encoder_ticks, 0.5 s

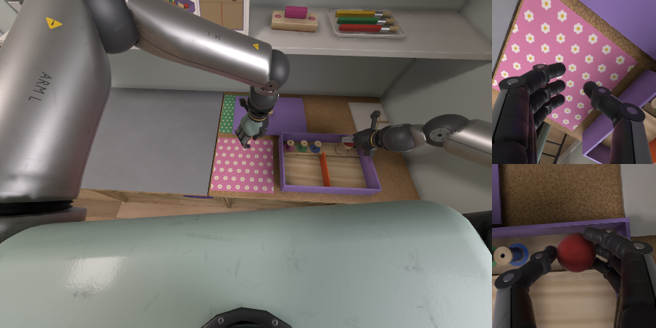R joints 91 94 -114 123 -39 -29 -158, 471 -462 83, 53 -7 -84, -12 -99 1, 45, tips 0 -30 145, 23 20 145, 0 33 147, -23 28 146. L joints 107 -5 -116 93 -69 11 -61, 480 -47 123, 10 12 -99, 39 -92 -7, 22, tips 0 21 145, 23 -19 146, 0 -19 146, -23 -19 146. Torso joints 746. Base. Head -4 64. Camera 116 -7 651, 44 -3 -90, -6 -100 0
3081,3114,747,3444,1600,1722,253,45,0,-30,145,23,20,145,0,33,147,-23,28,146,3265,1988,731,3105,1260,2170,1354,22,0,21,145,23,-19,146,0,-19,146,-23,-19,146,746,0,0,2048,2006,2775

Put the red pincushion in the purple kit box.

3044,3093,719,3418,1676,1714,225,30,0,-16,140,23,20,144,0,19,144,-23,19,144,3265,1989,731,3106,1260,2169,1355,22,0,21,145,23,-18,146,0,-19,146,-23,-18,146,746,0,0,2048,2006,2775
